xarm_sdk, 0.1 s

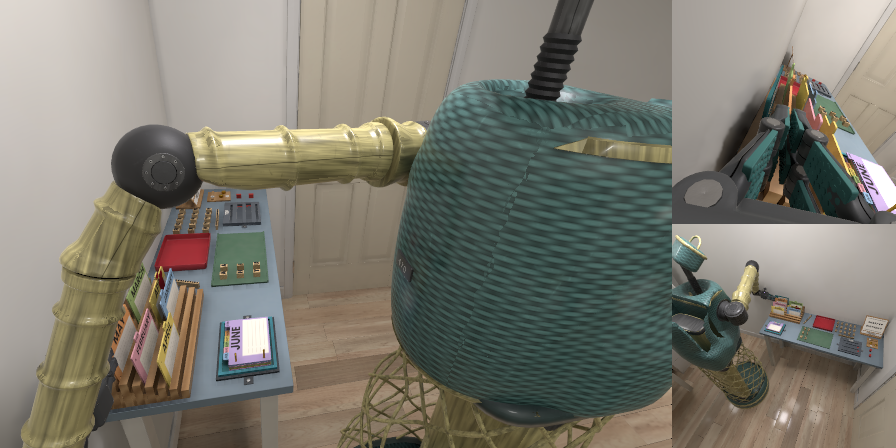R 757 -135 949, 1 -98 -17, -99 -3 12, 3. Base. Camera 441 429 1596, -23 -84 -50, -97 21 8
arm.set_servo_cartesian([756.8, -135.1, 948.9, 145.3, -77.8, -54.1])
arm.set_gripper_position(21)
base.move(0.0, 0.0, 0.0)

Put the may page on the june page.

arm.set_servo_cartesian([756.4, -134.3, 954.2, 146.9, -77.9, -55.6])
arm.set_gripper_position(0)
base.move(0.1, 0.0, 0.0)
